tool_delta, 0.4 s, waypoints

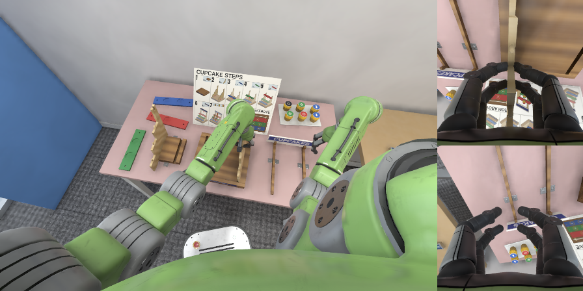R 425 695 357, 0 100 0, -92 0 39, 26, tips 18 -21 146, 18 21 147, -18 21 147, -18 -21 147. L 107 736 418, 15 98 13, -97 13 20, 3, tips 18 10 144, 18 -9 143, -18 -9 143, -18 10 143. Base. Camera 895, 0 88 48, 100 0 0

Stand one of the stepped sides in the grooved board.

R500500500500500500501i500500500m500500500r500500500 L499502511500499501497t500473482i500539471m500539471r500459470
